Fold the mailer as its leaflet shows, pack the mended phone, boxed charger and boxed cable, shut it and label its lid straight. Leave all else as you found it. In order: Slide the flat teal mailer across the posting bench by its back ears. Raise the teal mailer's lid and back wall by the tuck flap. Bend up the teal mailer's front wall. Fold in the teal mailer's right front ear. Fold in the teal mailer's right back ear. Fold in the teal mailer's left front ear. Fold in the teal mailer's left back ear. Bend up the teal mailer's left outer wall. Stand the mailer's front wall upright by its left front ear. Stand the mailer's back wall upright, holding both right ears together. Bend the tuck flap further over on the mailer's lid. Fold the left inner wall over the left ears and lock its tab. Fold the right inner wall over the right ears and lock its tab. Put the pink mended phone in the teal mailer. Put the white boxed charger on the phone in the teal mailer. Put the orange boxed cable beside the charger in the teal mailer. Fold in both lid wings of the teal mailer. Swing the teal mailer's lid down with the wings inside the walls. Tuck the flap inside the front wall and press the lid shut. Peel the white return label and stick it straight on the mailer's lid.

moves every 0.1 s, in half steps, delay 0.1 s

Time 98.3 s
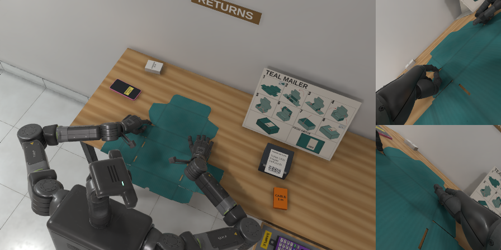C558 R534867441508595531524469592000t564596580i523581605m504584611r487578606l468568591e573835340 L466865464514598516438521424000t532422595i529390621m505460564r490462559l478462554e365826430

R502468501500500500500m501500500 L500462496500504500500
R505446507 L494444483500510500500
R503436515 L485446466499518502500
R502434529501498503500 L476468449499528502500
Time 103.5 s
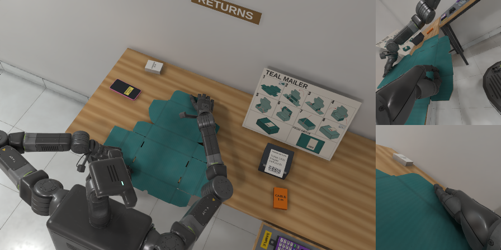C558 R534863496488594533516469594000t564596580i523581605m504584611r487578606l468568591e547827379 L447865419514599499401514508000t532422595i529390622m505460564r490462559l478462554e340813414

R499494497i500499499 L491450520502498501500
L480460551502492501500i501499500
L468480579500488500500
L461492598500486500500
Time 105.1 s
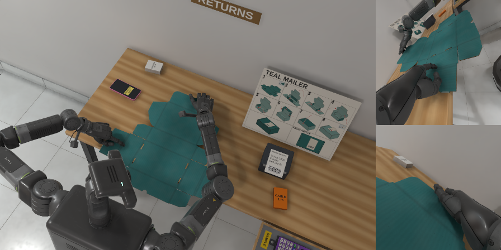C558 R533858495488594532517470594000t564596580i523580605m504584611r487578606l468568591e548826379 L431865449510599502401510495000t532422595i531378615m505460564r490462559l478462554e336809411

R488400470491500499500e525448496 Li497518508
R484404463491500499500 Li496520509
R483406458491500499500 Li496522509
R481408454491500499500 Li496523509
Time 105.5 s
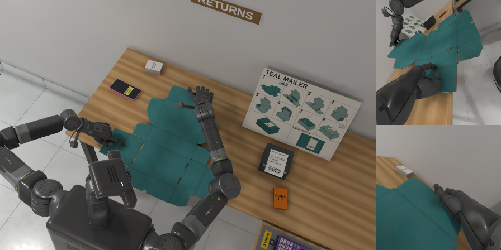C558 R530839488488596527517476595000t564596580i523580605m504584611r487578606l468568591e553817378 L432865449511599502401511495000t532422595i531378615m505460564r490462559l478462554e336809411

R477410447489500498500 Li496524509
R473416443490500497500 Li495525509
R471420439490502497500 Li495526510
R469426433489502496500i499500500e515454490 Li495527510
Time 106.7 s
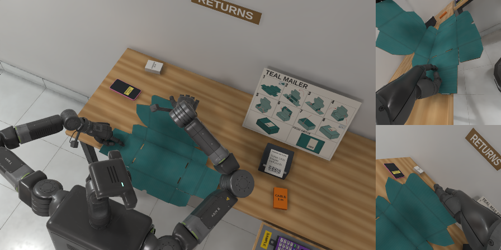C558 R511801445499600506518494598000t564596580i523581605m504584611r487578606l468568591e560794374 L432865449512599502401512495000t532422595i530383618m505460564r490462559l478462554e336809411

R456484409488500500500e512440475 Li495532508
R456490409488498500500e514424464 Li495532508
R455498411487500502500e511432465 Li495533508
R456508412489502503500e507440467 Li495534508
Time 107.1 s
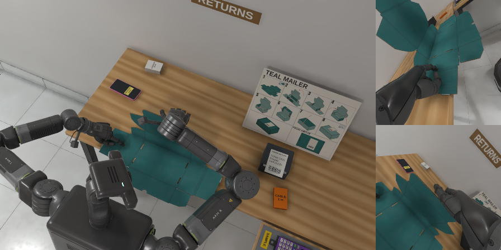C558 R503799427500600500517500598000t564596580i523581605m504584611r487578606l468568591e562783369 L433865448512599502401512495000t532422595i529384619m505460564r490462559l478462554e336809411

R456516412489504503500i500498500e501454475 Li495535508
R455524414489506503500e497452477 Li495536507
R455528418489508503500e488458488
R456536421489512503500e483470502
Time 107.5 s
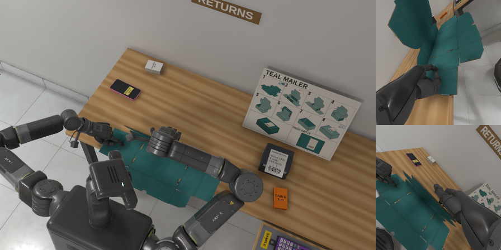C558 R494802408498600493521507598000t564596580i523580605m504584611r487578606l468568591e563772363 L433864448512599502401512495000t532422595i529385619m505460564r490462559l478462554e336809411

R457546424489516503500e477466503
R458552429489518503500e472466509 Li496535507
R458558434489518503500e470476520
R460566437489518503500i499500500
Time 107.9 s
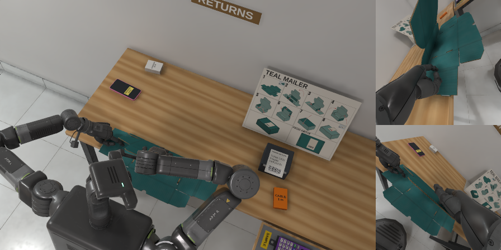C558 R486812392495599486531514594000t564596580i523579605m504584611r487578606l468568591e559765364 L433864448512599502401512495000t532422595i529386619m505460564r490462559l478462554e337809411

R465566445491516504500i500501500
R479544465494510503500m501500500
hold
hold
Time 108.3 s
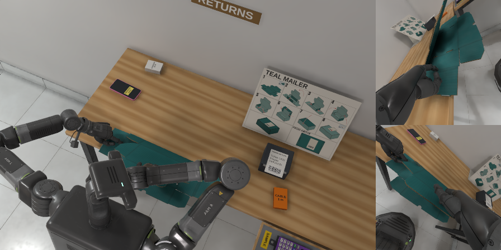C558 R480823383492598482539520590000t564596580i523580605m505585611r487578606l468568591e552764370 L433864448512599502401512495000t532422595i529386619m505460564r490462559l478462554e337809411

hold
Li496535507
Rm500499500
R498500503
R497502505
R497502505
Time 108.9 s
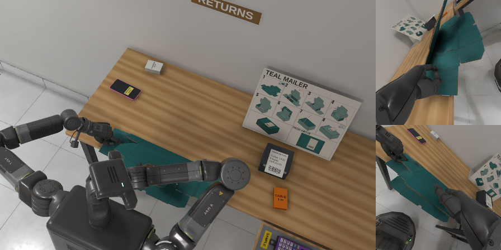C558 R480823383492598482539520590000t564596580i523580605m505584611r487578606l468568591e552764370 L433864448512599502401512495000t532422595i529386619m505460564r490462559l478462554e336809411

Rm499500501
hold
hold
R515466530504492498500
R532434560508484498500
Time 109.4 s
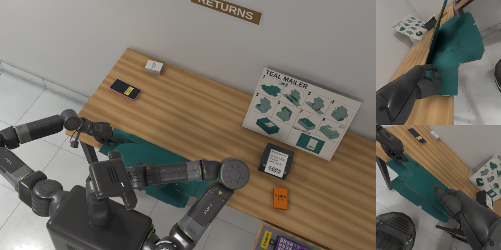C558 R479823383492598482539520590000t564596580i523580605m504584611r487578606l468568591e552764370 L433864448512599502401512495000t532422595i529386619m505460564r490462559l478462554e336809411

R546418580511480497500
R548428584511480497500
R550438589512480495500m501500500
R550448594512480495500
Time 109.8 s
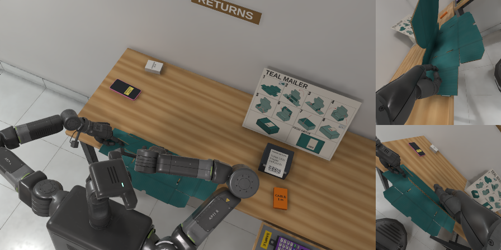C558 R487809397495599487528513595000t564596580i523580605m504584612r487578606l468568591e560766363 L433864448512599502401512495000t532422595i529386620m505460564r490462559l478462554e336809411

R551458599512484495500e516514488
R551468604511490497500
R550478608513496498500
R549484607513498498500
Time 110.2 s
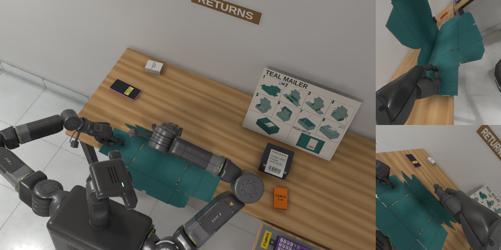C558 R498800417499600494518506598000t564596580i523580605m505584612r487578606l468568591e563769361 L433864449512599502401512495000t532422595i529386619m505460564r490462559l478462554e336809411

R546478603511500497500
R542466591511500497500e487496514
R526460555513498498500 L488524497
R508462510514494499500 L490522497499500513500
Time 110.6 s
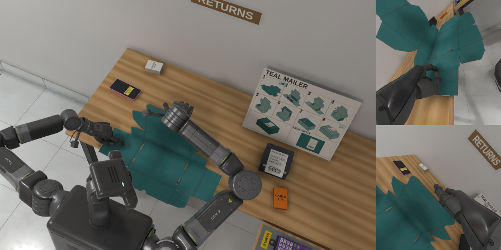C558 R508796438500600501517499598000t564596580i523580605m505584612r487578606l468568591e562771364 L433864449512599502401512495000t532422595i530386620m505460564r490462559l478462554e336809411

R490478450515490497500 L492516498499500509500i495535506
R476494410517486498500 L495510497500500507500i495535506
R474518397517484498500 L495506497500500507500
R479540409516484500500 L498504496500500504500i495530504
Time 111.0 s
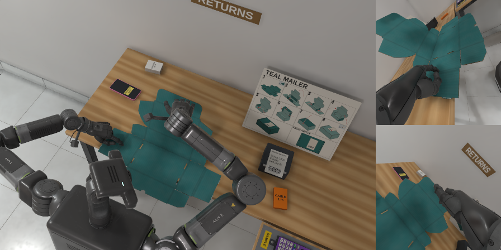C558 R507791432501599512511488599000t564596580i523580605m505584612r487578606l468568591e566771358 L433864449514599502401514494000t532422595i529393622m505460564r490462559l478462554e336809411

R491572437514484499500e544544449 L501502498499502502500i496527502
R500596461516482500500e543562451 L500496500i497524501e503506502
R507614476516482500500e542578453 L500480500500500504500i499517501e502490504
R508610482516482500500e534580453 L498468499i500508501e502482504
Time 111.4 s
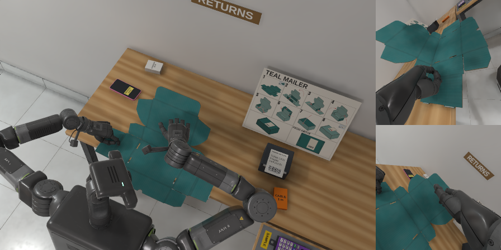C558 R505804419500597524499476597000t564596580i523580605m505584612r487578606l468568591e575780348 L434862448516599501401516495000t532422595i525413626m505460564r490462559l478462554e336810411

R506578485 L502470497i502489500e501490503
R502528492504496500500 L500482496i503480498
R499502497
Li502487497
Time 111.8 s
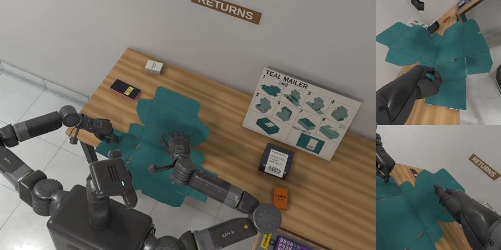C558 R506819416498595531492469595000t564596580i523580605m505584612r487578606l468568591e580791342 L434857448514599501401514494000t533423595i526409626m505460564r490462559l478462554e336807411

Li501490497
Li501491497
hold
R501498494
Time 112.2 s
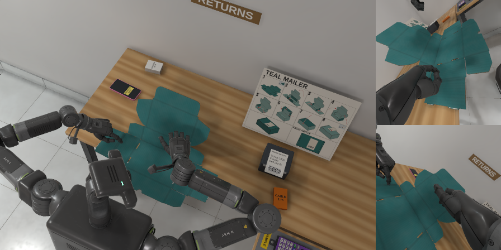C558 R506819417498595531492469595000t564596580i523580605m505584612r487578606l468568591e580791342 L434857448514599501401514494000t532422595i528393622m505460564r490462559l478462554e336807411

hold
R501498494
hold
hold
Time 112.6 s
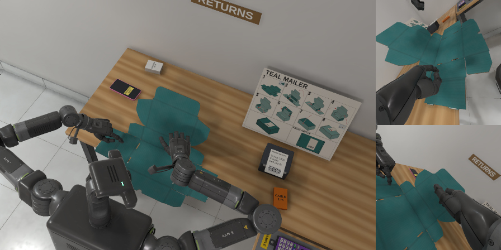C558 R506819416498595531492469595000t564596580i523580605m505584612r487578606l468568591e580791341 L434857448514599501401514494000t532422595i529390621m505460564r490462559l478462554e336807411

hold
B494504496
B484512490
B476518485
B477517486
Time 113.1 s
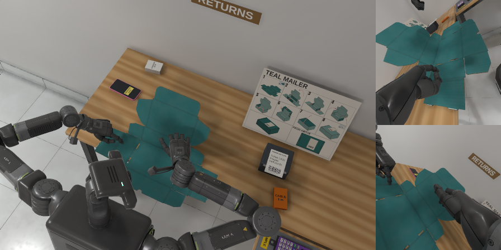C558 R506820414497595531493469595000t564596580i523580605m505584612r487578606l468568591e577791337 L434858447513599500401513496000t532422595i529390621m505460564r490462559l478462554e334807411

R494496499500500500500 B487510492
R508504507
hold
hold
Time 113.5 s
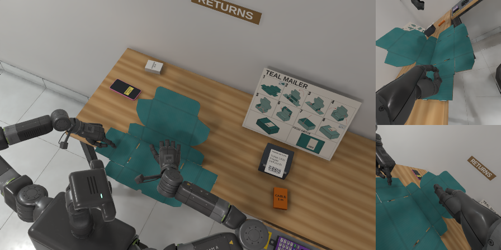C558 R498818407499595531496469595000t564596580i523580605m505584612r487578606l468568591e570791329 L427857442515599501401515498000t532422595i529390621m505460564r490462559l478462554e329807410

hold
hold
hold
hold
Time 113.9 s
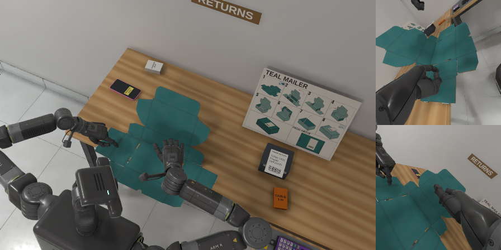C558 R500819408498595531496469595000t564596580i523580605m505584612r487578606l468568591e571791330 L429857443514599500401514498000t532422595i529390621m505460564r490462559l478462554e330807410

R503500499
hold
hold
hold
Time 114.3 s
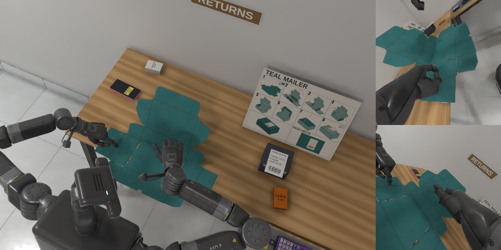C558 R500819408498595531496469595000t564596580i523580605m505584612r487578606l468568591e570791330 L429857443514599500401514498000t532422595i529390621m505460564r490462559l478462554e330807410

R499490497e498504503 L499490497
R500478496e498508503 L499478497e500494496
R499464495e495504501 L501462498503500499500e500486493
R499452495503500499500e491492499 L500450496e502478492
R499440497e490484501 L499440497e502472492
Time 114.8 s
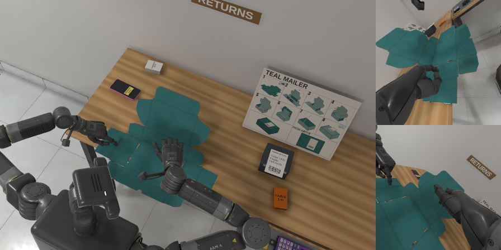C558 R500815408498595531496469595000t564596580i523580605m505584612r487578606l468568591e570792330 L429853443514599501401514498000t532422595i529390621m505460564r490462559l478462554e330806409

R501446498e490482501 L499446497e503472495
R501456498e491480499 L500456500e505474496
R501464498e491478495 L501464498e505474496
R501460498e491476495 L501460498e503472495
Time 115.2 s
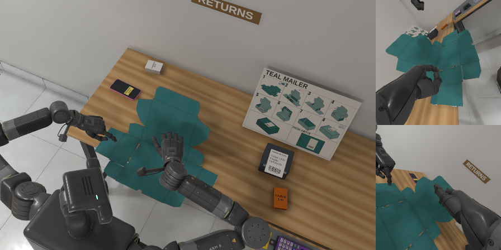C558 R500805407499595532496468595000t564596580i523580605m505584612r487578606l468568591e568788330 L429843443514599501401514499000t532422595i529390621m505460564r490462559l478462554e330800408

R501460498e491476495 L501458498e505470496
R501460498e490476497 L501458498e505472496
R501458498e490474497 L501458498e505470496
R501458498e492474498 L501460498e505470496
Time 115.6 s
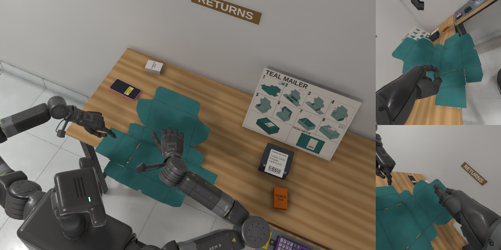C558 R500797407499595532496468595000t564596580i523580605m505584612r487578606l468568591e566783329 L429835443514599501401514499000t532422595i529390621m505460564r490462559l478462554e331794407

R501464498e492476498 L500462500e505472496
R500464500e491478499 L500464500e505476496
R500460500500500500500e490478501 L501460498e505476496
R502462501e490482501 L501462498e507476495
